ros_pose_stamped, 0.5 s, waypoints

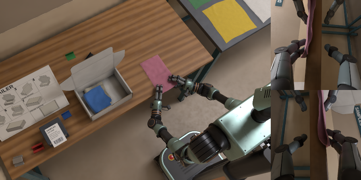R 518 -35 780, 76 65 -5, 7 0 100, 44, tips 0 -31 146, 12 30 147, -12 30 146. L 512 59 780, 75 -66 -5, -6 0 -100, 44, tips 0 31 146, 12 -30 147, -12 -30 146. Base. Camera 76 652 2476, 28 -25 -93, -56 -83 6
right_pose: {position: {x: 0.5181, y: -0.0346, z: 0.7797}, orientation: {x: 0.317, y: 0.652, z: 0.633, w: 0.273}}
right_gripper: {position: 0.0442}
right_thumb: {thumb_x: 0.0000, thumb_y: -0.0312, thumb_z: 0.1456}
right_index: {index_x: 0.0115, index_y: 0.0304, index_z: 0.1466}
right_middle: {middle_x: -0.0115, middle_y: 0.0299, middle_z: 0.1464}
left_pose: {position: {x: 0.5119, y: 0.0589, z: 0.7804}, orientation: {x: -0.312, y: 0.654, z: -0.633, w: 0.273}}
left_gripper: {position: 0.0437}
left_thumb: {thumb_x: 0.0000, thumb_y: 0.0309, thumb_z: 0.1456}
left_index: {index_x: 0.0115, index_y: -0.0301, index_z: 0.1469}
left_middle: {middle_x: -0.0115, middle_y: -0.0298, middle_z: 0.1463}
base: {forward: 0.0000, left: 0.0000, turn_left: 0.000}

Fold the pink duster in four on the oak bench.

right_pose: {position: {x: 0.5172, y: -0.0343, z: 0.7839}, orientation: {x: 0.319, y: 0.652, z: 0.632, w: 0.272}}
right_gripper: {position: 0.0416}
right_thumb: {thumb_x: 0.0000, thumb_y: -0.0312, thumb_z: 0.1458}
right_index: {index_x: 0.0115, index_y: 0.0305, index_z: 0.1465}
right_middle: {middle_x: -0.0115, middle_y: 0.0248, middle_z: 0.1461}
left_pose: {position: {x: 0.5117, y: 0.0589, z: 0.7831}, orientation: {x: -0.313, y: 0.654, z: -0.633, w: 0.272}}
left_gripper: {position: 0.0406}
left_index: {index_x: 0.0115, index_y: -0.0299, index_z: 0.1470}
left_middle: {middle_x: -0.0115, middle_y: -0.0238, middle_z: 0.1458}
base: {forward: 0.0002, left: 0.0001, turn_left: 0.000}
